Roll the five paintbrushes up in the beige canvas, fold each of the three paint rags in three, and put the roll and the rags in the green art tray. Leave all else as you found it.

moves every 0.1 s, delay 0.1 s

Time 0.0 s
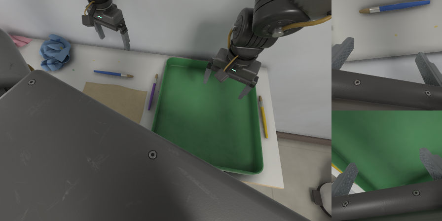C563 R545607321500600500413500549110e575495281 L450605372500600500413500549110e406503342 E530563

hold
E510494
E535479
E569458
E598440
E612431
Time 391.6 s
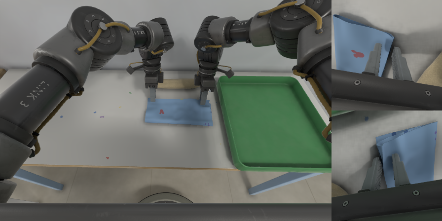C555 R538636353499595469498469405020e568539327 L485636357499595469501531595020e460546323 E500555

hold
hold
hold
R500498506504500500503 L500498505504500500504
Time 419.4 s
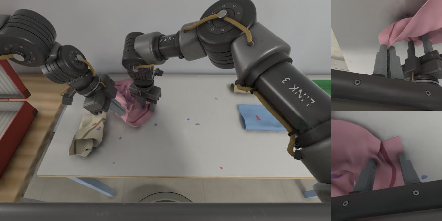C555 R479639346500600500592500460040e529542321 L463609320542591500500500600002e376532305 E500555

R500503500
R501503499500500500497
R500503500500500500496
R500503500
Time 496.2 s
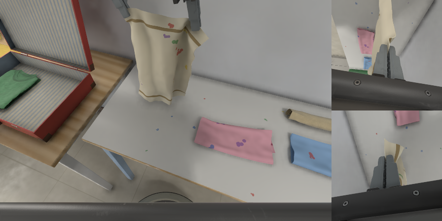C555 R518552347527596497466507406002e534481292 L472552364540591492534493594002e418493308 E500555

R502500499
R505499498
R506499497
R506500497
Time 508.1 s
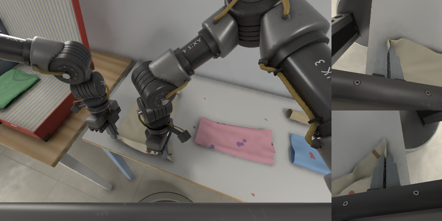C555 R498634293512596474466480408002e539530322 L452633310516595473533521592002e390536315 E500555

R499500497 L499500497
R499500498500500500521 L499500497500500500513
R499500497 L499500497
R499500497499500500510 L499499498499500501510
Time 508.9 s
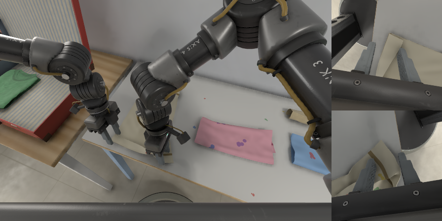C555 R498633291512595472467478408040e540529322 L452633308515595471533523592039e390535315 E500555

R503470508504502506500e522473499 L503470507502501502500
R505471509504502507500e527476499 L505471509502501502500
R508480520506501508500e531481500 L508480520504500501500
R512492531508501509500e536490502 L512492531505500501500
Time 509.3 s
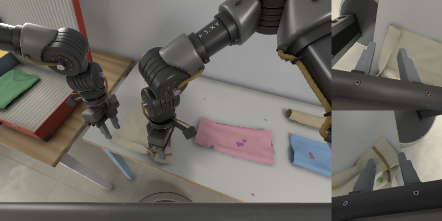C555 R499623294503597478466480408040e550520322 L453623311513596474534521592039e392527314 E500555

R516500539510501509500e539496503 L515499538506500500500
R517501540510501509500e541499503 L517501540506500500500
R517501539510501509500e539500501 L516500540507500500500
R516500538510501510500 L516500539507500500500
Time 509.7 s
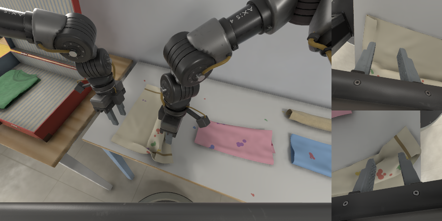C555 R504622307492599488467486407040e561519323 L458622324512597480533515593039e398526316 E500555

R516500539510502510500 L515500539507501500500
R516499539510502510500 L516500539507500499500
R516499540510502509500 L516500539507500499500
R515499536510501508500 L515500537507500500500
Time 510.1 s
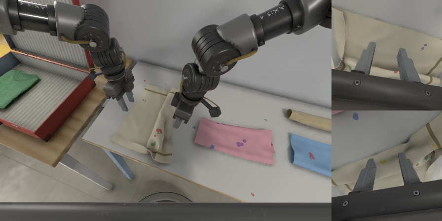C555 R511622324477597503466495406040e581522322 L464622341513599490534505594039e408526320 E500555

R510500524507501506500e523505496 L509499525505500500500
R505500510
hold
L499500499
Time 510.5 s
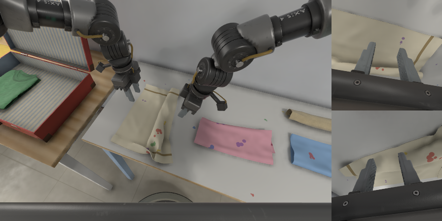C555 R514622332470595511465500406040e587523321 L467622349513599495534501594039e411527322 E500555

hold
hold
hold
hold
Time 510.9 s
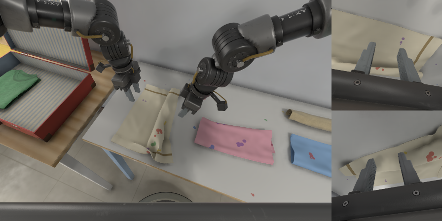C555 R514622332471595511465500406040e587523321 L468622349513599495534500594039e411527322 E500555

L500500499
hold
hold
R500500500
L500500500
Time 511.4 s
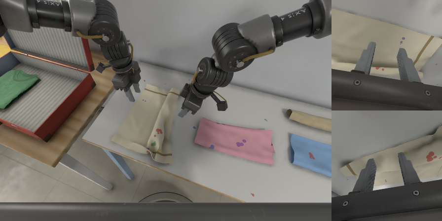C555 R514622332471595511465500406040e587523321 L468622349513599495534500594039e412527322 E500555

R496503503500499499513 L501504502501500501514
R491508508500496498500 L504511506501500504500
R487513513499494498526 L507517510502500506527
R486515515499494498500 L508520511502500507500
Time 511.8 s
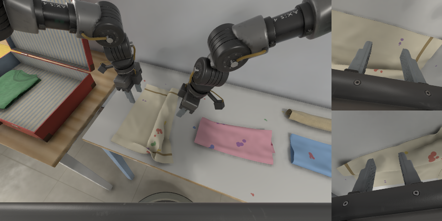C555 R512624334472595510468501405049e585524322 L469624351510599496534500594058e414528323 E500555

R486516515499494498524 L508519511503500506515
R485515514500494497500 L507518511503500506500e529509505
R487515511500496498500 L505517508502500505500e525509504
R491516506500498499500 L503516505e514507502
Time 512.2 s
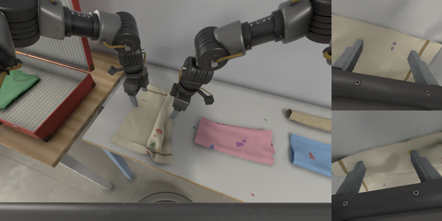C555 R506631340475597506477500403080e575530325 L472633355501600499534501594080e427533325 E500555

R496517503 L501514501501500501500e506510502
R497517501 L500513500e501509501
R497513502 L500510499
R498508500
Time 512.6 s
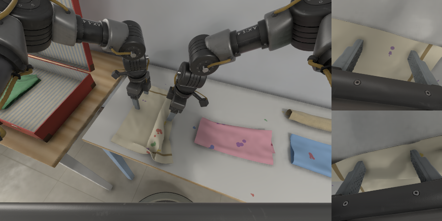C555 R504637341475597506477500403080e572535326 L472638356500600500534500594080e429536326 E500555

L500501500
hold
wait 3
R500500500 L499500500
hold
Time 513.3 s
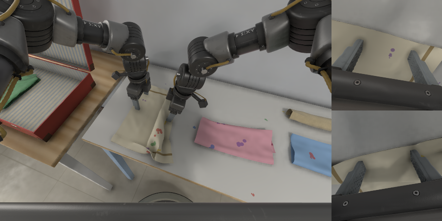C555 R504637341474596506477500403080e572535326 L472638356500600500534500594080e429536326 E500555

hold
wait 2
R501501499 L500500500
L500501500
R501502499 L500502500
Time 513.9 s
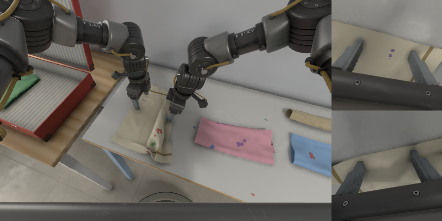C555 R504638341475597506477500403080e572535326 L472638356500600500534500594080e429536326 E500555

L500503500
R500502500
L500502500
R500502500 L500503500
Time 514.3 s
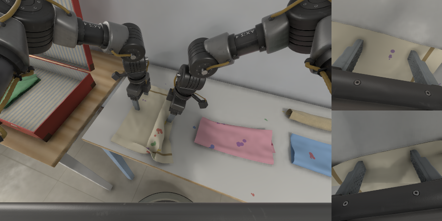C555 R504638341474596506477500403080e572536327 L472639356500600500534500594080e429537326 E500555

hold
R503502499 L499502500
R506502498500501500500 L498502500
R509502497500502500500
R510503497 L498502501
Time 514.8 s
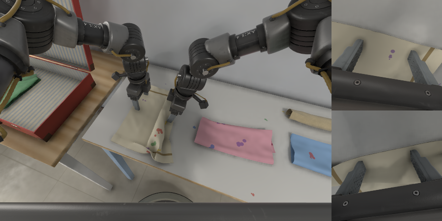C555 R505638341474596507476500403080e574536326 L472639356500600500534500594080e428537326 E500555

R510504497500502499500 L497502501
R509504497500502499500
R510504497 L497503501
R510504497500502500500
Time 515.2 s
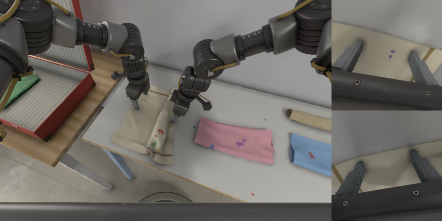C555 R509638340474596507473500404080e577536326 L471639356500600500534500594080e428537326 E500555

R511505497 L497502501
R510505496500502499500
R511505496 L497502501
R511505497500502499500 L498502501
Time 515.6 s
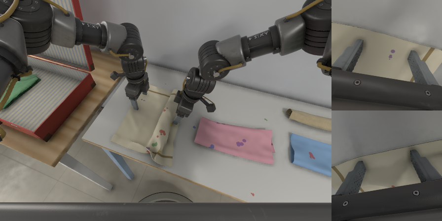C555 R512638339474596508471500404080e581536326 L470639357500600500534500594080e427537326 E500555

R511505497 L497503501
R511505497500502499500
R511505496 L497502501
R511505497500502499500
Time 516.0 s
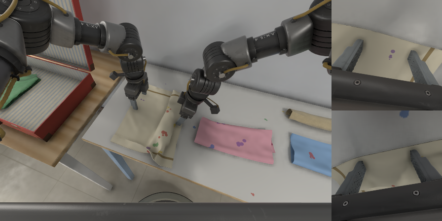C555 R515638338474596508469500405080e583536325 L470639357500600500534500594080e427537326 E500555

R511505497 L497502502
R511505497500502499500 L498503502
R511505496500502499500 L498503502
R511505496 L498502501
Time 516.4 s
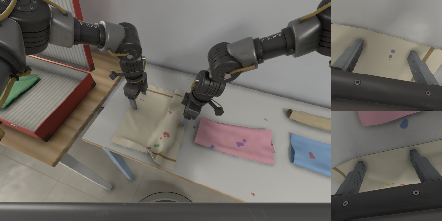C555 R519638336475596509466500406080e587536324 L469639357500600500534500594080e427537326 E500555

R508505498500501499500
L498503501
hold
hold
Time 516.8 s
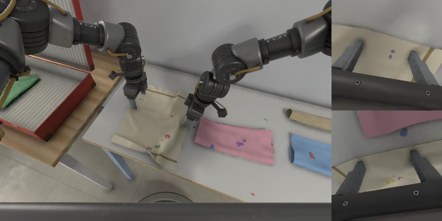C555 R521638336475596509465500406080e589536324 L468639357500600500534500594080e426537326 E500555

hold
R502496500 L499494501
R502489500500500499495 L499487501500500500495
R500489502499499496500 L499486500
R500494502497499493495 L498493498
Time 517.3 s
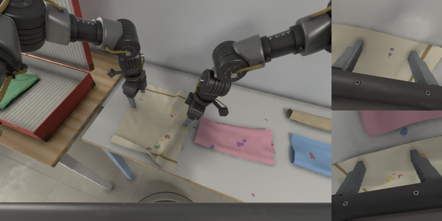C555 R521635335477597509465500406075e588533323 L468635357500600500534500594075e425534325 E500555

R500499503496499491495 L497499498499499500495
R500500504496499490500 L496501500
R501501504497499490495 L497501500500499500495
R501500503497499490500 L497500499
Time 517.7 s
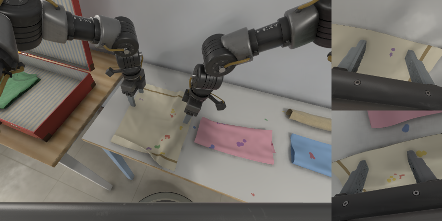C555 R521635336487599504467500406065e581531324 L467635357500600499533501594065e425534325 E500555

R501500503497499490495 L497500498500499500495
R500501503497499491500 L497500498
R500504503498499494495 L498504499500499500495
R500508501e489501501 L500507500
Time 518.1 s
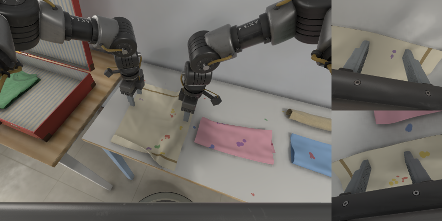C555 R522636338500600500468500405055e570530326 L466635356500600500532500595055e423534325 E500555

R500510500500500500495e495503501 L501509500500500500495
R500510499500500500500e497505501 L501508500
R500506500500500500495e500505501 L499506500500500500495
R500503500
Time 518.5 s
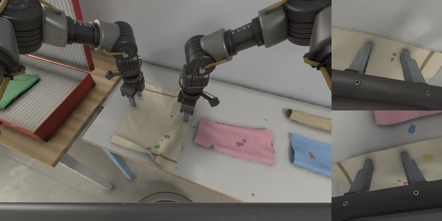C555 R521639338501600500468500405045e568531326 L466639356500600500532500595045e423536326 E500555

R500502500500500500495 L500500500500500500495
L500500500
hold
hold
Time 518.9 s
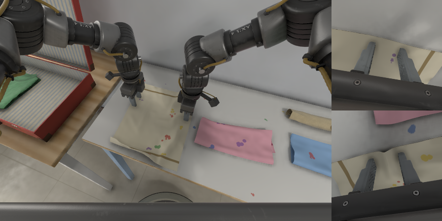C555 R521639338501600500468500405040e568531326 L466639356500600500532500595040e423537326 E500555

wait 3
L500501500
L500503500
L500504500
R500503500 L500504500
hold
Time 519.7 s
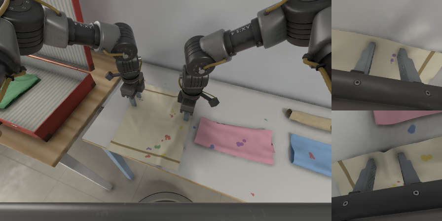C555 R521639338501600500468500405040e568532326 L466639357500600500532500595040e423537326 E500555

hold
R500502500
R500502500500500500495 L500503500500500500495
hold
R500503500500500500495
hold
R501502500500500500495 L500503500499500500495
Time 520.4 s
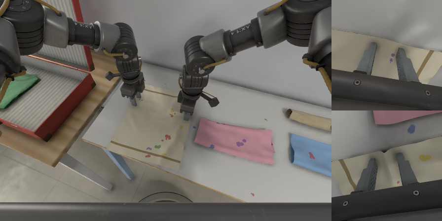C555 R521639338501600500468500405035e568532326 L466639357500600500532500595035e424537326 E500555

hold
R501502501500500500496 L500504500500500500496
hold
R500503501500500500496 L500503500500500500495
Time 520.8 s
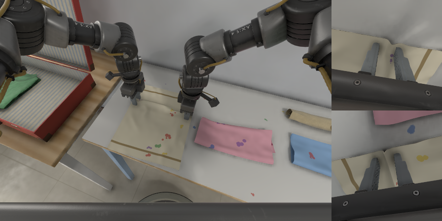C555 R521639338501600500468500405027e568532326 L466639357500600500532500595027e424537326 E500555

hold
R500502500500500500496 L500503500499500500496
L500504500
R500503500500500500495 L500504500500500500496
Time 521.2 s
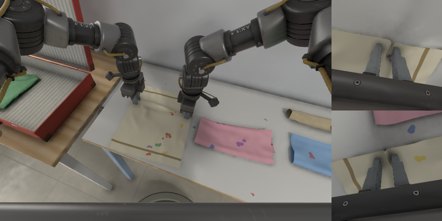C555 R521639338501600500468500405019e568532326 L466639357500600500532500595018e424537326 E500555

hold
R501503501500500500496 L500503500500500500496
R501502501
R501503501500500500497 L500504500500500500497
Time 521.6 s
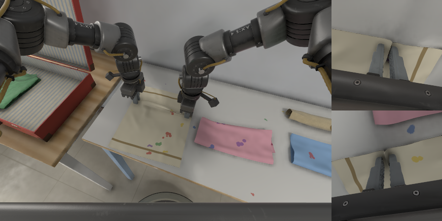C555 R521639338501600500468500405011e568532326 L466639357500600500532500595011e424537326 E500555

hold
R500502501500500500497 L500504500500500500497
hold
R500503501 L500505500
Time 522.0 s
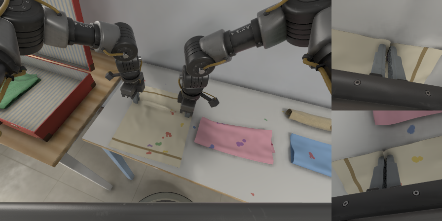C555 R521639338501600500468500405002e568532327 L466638357500600500532500595005e424537326 E500555

L500504500
L500504500499500500497
hold
hold
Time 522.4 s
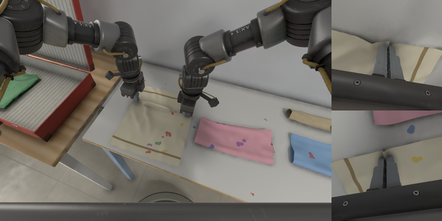C555 R521639338501600500468500405002e568532327 L466638357499600500532500595002e424536326 E500555

L500504501
hold
L500504501500500499504
hold
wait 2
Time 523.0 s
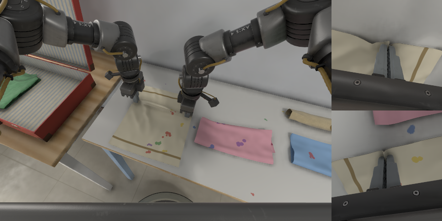C555 R521639338501600500468500405002e568532326 L466638357500600500532500595002e423536326 E500555

hold
R501497501 L500498500
R501490501 L500492500
R500485501 L500487501
R500482499 L501483500
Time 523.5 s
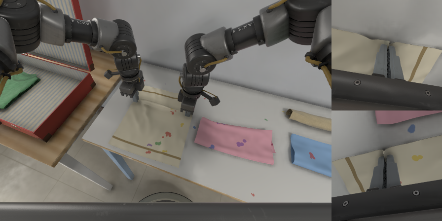C555 R522636338501600500468500405002e569529325 L466636356500600499531500595002e422534325 E500555

R500482499 L501482499
R500483500 L500484499
R500484500 L500485500
R500484500 L500485501
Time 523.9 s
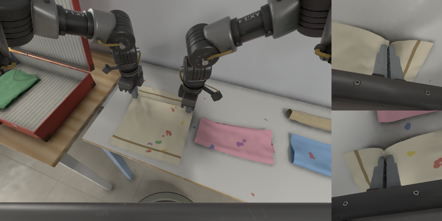C555 R522629338501600500468500405002e570524324 L466629356500600500532500595002e422530324 E500555

R500489500 L500490500
R500495500
hold
hold
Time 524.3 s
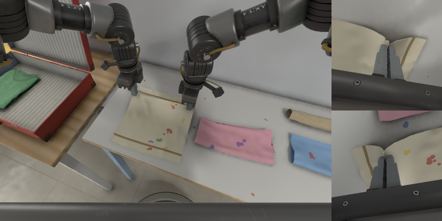C555 R522626338501600500468500405002e570523324 L466626356500600500532500595002e421529324 E500555

hold
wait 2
R500486500e502488497 L500486501500501501500
R500472500499501501500e504478493 L500472502
R500462501 L501461502
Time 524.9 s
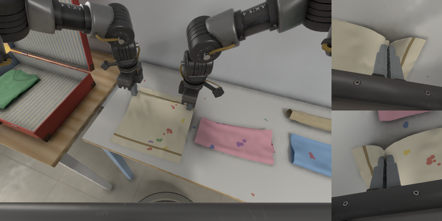C555 R522625338501600500468500405002e571522323 L466626356500600499532501595002e422528324 E500555

R501462499 L501462500
R500462500 L500462501500501500500
R501463501500500500500 L500464503e501474491
R502464505 L501465506501500500500
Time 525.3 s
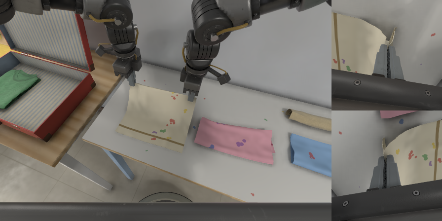C555 R522609338500600499468499405002e574509319 L466609357500600500533500594002e421516320 E500555

R504465507501501500500 L503465508501500500500
R505466509502501500500e502476488 L504465509502500499500
R504466510502500499500 L503465511
R504466510 L502467510502500499500
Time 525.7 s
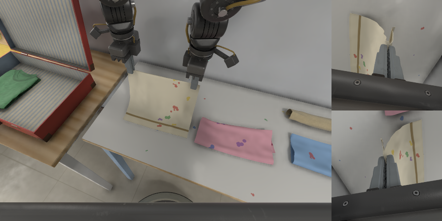C555 R523595341500600501467501406002e575500314 L467595360500600502533498594002e423508317 E500555

R503467510501500499500 L503468511
R505470512502500499500 L504471512502500500500
R506476513502500499500 L506475513502500500500
R507479515503500499500 L506478515503500499500
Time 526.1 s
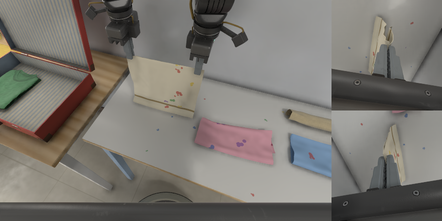C555 R525583345501600504467504406002e575494310 L468583365501600504533496594002e428502315 E500555

R505481514 L505481515503500499500
R503486509 L503487510
hold
hold
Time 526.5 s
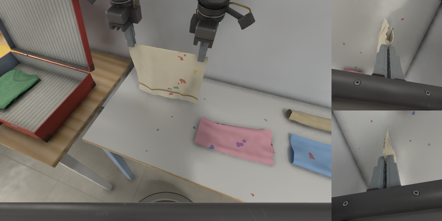C555 R526577350502600505467506406002e574492308 L470577369502600507533493594002e432500314 E500555

R501500501501500500500
hold
R500500500
hold
